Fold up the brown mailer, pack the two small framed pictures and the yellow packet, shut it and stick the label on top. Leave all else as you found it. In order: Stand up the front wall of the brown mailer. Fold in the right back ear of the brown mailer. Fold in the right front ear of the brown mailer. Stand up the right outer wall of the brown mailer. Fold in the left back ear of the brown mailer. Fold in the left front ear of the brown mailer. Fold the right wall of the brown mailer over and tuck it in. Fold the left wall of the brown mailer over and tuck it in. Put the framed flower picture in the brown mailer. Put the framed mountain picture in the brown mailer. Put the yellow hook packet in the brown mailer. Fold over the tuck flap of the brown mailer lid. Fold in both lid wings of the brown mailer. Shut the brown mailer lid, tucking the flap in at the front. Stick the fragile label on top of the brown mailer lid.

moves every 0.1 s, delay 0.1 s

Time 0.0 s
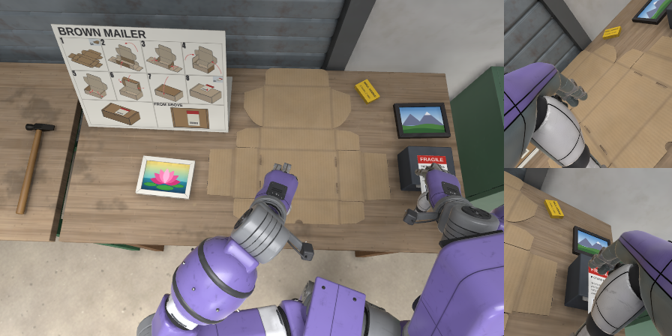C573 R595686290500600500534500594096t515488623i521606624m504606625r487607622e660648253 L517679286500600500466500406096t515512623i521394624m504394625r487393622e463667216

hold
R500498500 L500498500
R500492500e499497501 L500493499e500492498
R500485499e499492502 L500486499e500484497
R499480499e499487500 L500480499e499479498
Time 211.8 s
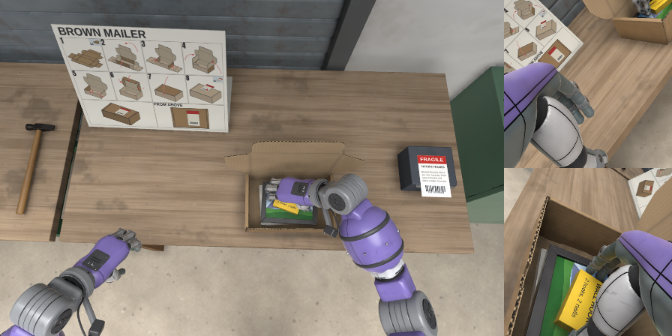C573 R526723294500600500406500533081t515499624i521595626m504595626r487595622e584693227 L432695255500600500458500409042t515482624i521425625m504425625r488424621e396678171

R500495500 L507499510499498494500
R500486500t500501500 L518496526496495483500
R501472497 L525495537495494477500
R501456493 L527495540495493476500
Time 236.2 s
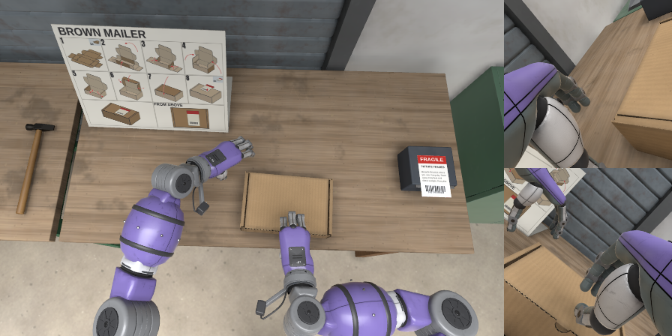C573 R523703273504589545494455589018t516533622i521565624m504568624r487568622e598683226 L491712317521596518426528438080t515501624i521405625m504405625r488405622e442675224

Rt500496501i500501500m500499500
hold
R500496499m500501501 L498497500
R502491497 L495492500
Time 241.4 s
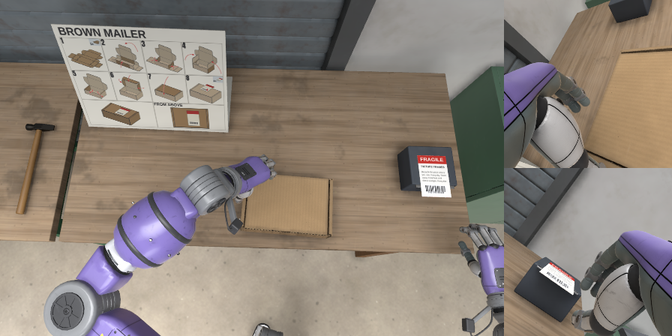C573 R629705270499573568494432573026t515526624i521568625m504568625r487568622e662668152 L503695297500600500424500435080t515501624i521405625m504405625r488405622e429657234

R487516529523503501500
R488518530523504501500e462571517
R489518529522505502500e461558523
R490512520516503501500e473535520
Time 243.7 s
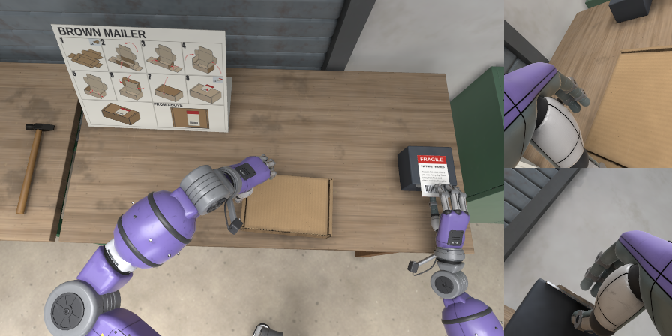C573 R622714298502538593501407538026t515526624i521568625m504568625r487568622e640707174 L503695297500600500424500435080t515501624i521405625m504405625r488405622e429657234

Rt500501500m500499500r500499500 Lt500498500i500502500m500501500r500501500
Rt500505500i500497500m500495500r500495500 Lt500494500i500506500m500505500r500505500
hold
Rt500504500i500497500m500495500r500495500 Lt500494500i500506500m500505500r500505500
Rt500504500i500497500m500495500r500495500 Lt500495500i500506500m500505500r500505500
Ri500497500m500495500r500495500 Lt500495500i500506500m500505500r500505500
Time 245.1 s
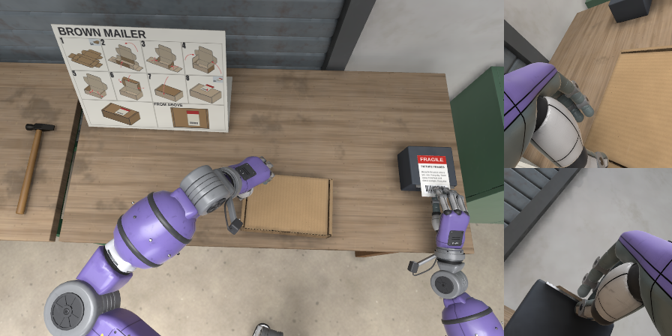C573 R622714298502537593501407537002t515538625i521557625m504553626r487552622e640707174 L503695297500600500424500435045t515484624i521425625m505423626r488422622e429657234

Ri500496500 Lt500496500i500505500m499505500r500505500
Rt500502499i500498500 Lt500496500i500505500m500506500r500505500
Rt501507498i500499499m500499499 Lt500496500i500505500m500506500r500505500
Rt501510497i500497498m500498499 Lt500496500i500505500m500506500r500505500
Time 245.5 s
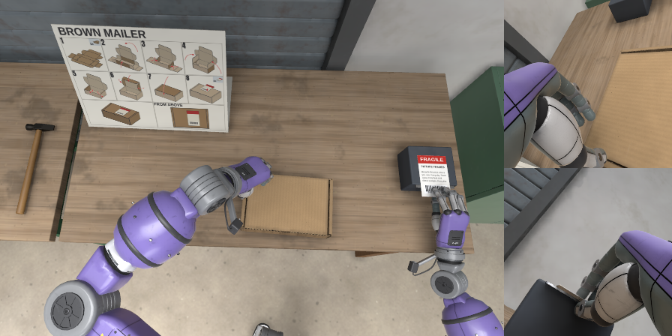C573 R622714298502537593501407537001t515538624i521553626m504555625r488552622e640707174 L503695297500600500424500435034t515480624i521431625m504429626r488428622e429657234

Lt500496500i500505500m500506500r500505500
R500500500t500507498i500496498r500498499 Lt500496500i500505500m500506500r500505500
Rm500497499 Lt500496500i500505500m500506500r500505500
Lt500495500i500505500m500506500r500505500
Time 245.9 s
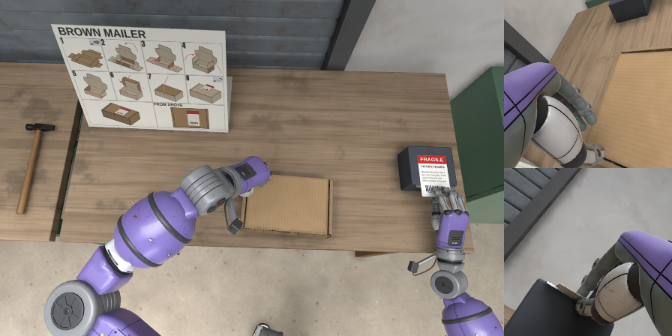C573 R622714298502537593501407537000t515541624i521554625m504554625r488553622e640707174 L503695297500600500424500435023t515475624i521437625m504437626r488435622e429657234

Lt500495500i500505500m500506500r500505500
Lt500495500i500505500m500506500r500505500
Lt500495500i500505500m500506500r500505500
Lt500495500i500505500m500506500r500505500
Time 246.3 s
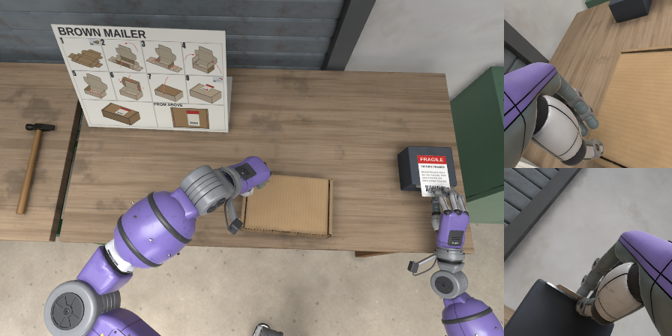C573 R622714298502537593501407537000t515540624i521553624m503554625r487552622e640707174 L503695297500600500424500435011t515469624i521443626m504444626r488441622e429657234

Lt500495500i500505500r500505500
Lt500495500m500502499r500505500
L501500500t500495500
R500499499 L517500497501504499500t500495500
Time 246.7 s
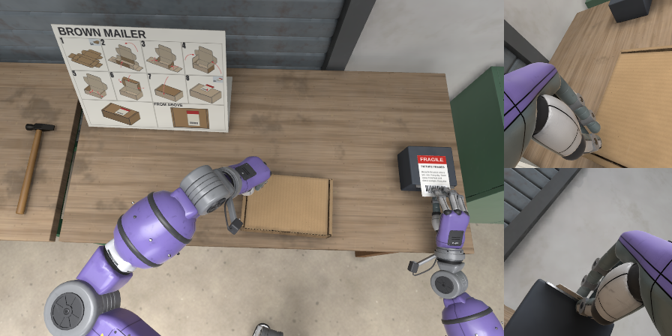C573 R622714298502537593501407537000t515540624i521553624m503554625r487552622e640707174 L503695297500600500424500435000t515464624i521448626m504450626r488447622e429657234

R500497498 L541499493502509497500t500495500
R500495497 L555499490503512497500t500496499i500503499m500501500
R500493495 L556499490503512497500t500492497i500506498m500502499
R500490493 L540499492502509497500i499505498
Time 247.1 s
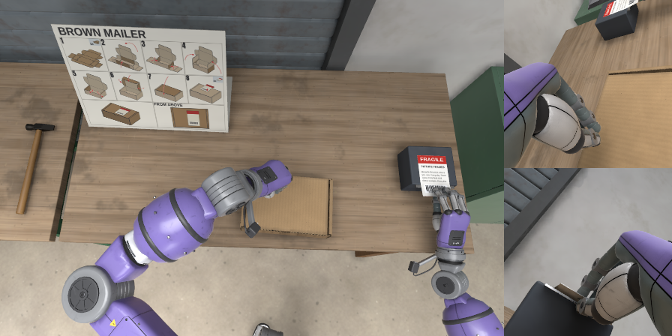C573 R622713298502538593501407538000t515541624i521553624m503554625r487552621e641707173 L518695295503600502417504444000t515460625i521448626m504450625r488449622e435662241

R500487492 L515499496t500496499i499503499m500501500
R499481491 L502500499
R499474491
R500465490e513485493 Lt501497499
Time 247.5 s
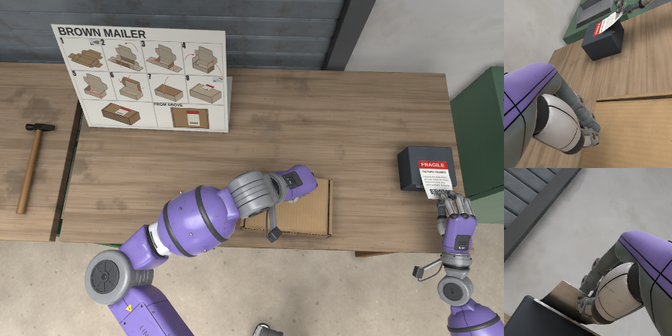C573 R622707294502538593501407538000t515541624i521553624m503553625r488551621e642706170 L528694293506600504413507451000t515459624i521449626m504451625r488449622e440665246

R502457489e519477494 Li500503499
R508461479500502500500e522473484
R516469464500504500500e523468469
R523481454500504500500e521464457
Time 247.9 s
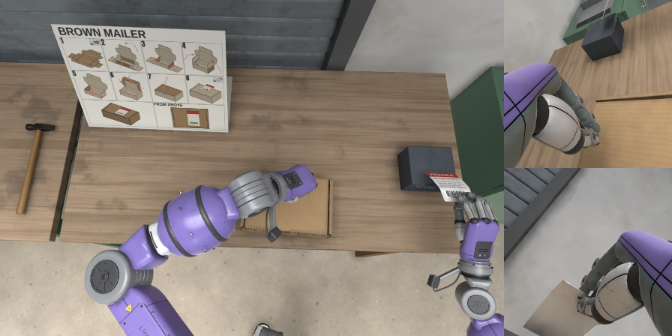C573 R623690288503538593501407538000t515541624i521553624m503553625r488551621e650696165 L528695293506600503413507451000t515459624i521449626m504451625r488449622e440665246

R526489449501505500500e518459452
R527502448501506500500e514453454
R525514451500505500500
R525522451500505500500
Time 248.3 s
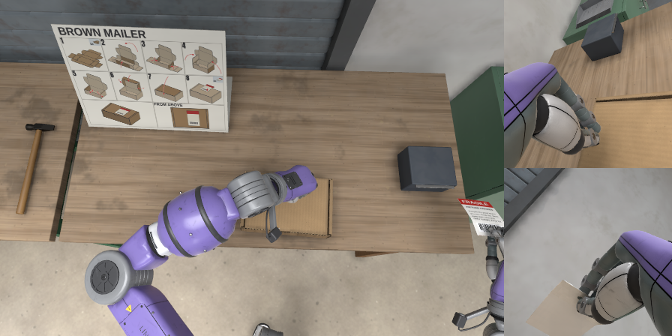C573 R634686266511538592504407537000t515541624i521553624m503553625r488551621e658678145 L528694293506600504413507451000t515459624i521449626m504451625r488449622e440665246

R524526453501505500500i499498499
R516519468
R507509486500502500500
R502503498500501500500
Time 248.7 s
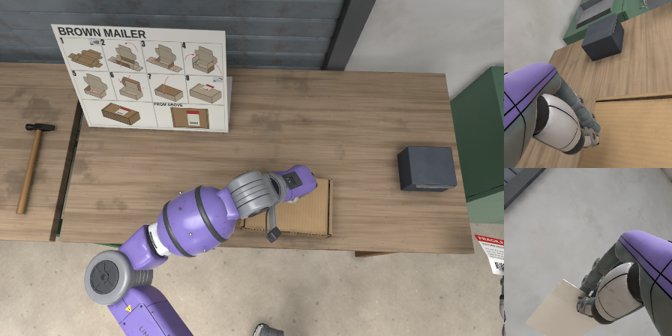C573 R644694248516537591506407537000t515541624i520554624m503553625r488551621e661658139 L528695293506600504413507451000t515459624i521449626m504451625r488449622e440665246

hold
hold
hold
Rt501505498m501497498 B498502501
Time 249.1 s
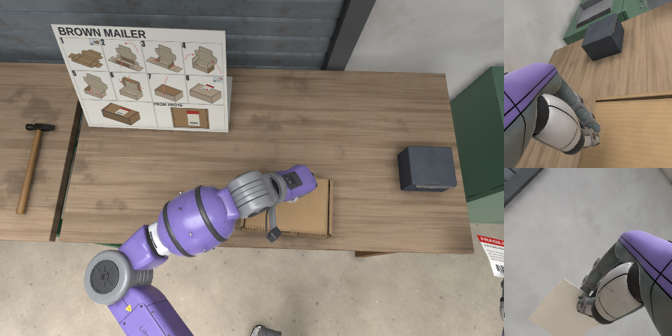C573 R644695247517537591507407537000t515542624i520554624m503553625r488551621e661658139 L528695293506600504413507451000t515459624i521449626m504451625r488449622e440665246

B494506503
B487513505
B480520508
B474525510
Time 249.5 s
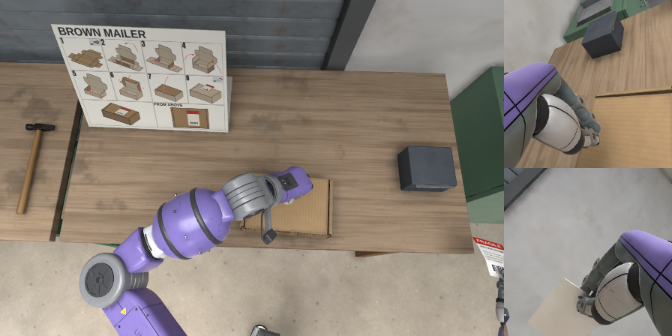C573 R641695247516537591507407537000t515542623i520554624m504553624r488551621e658658138 L525695292506600503414507450000t515459624i521449626m504451625r488449622e436665244

B470529512
B467532513
B466533513
B465533514
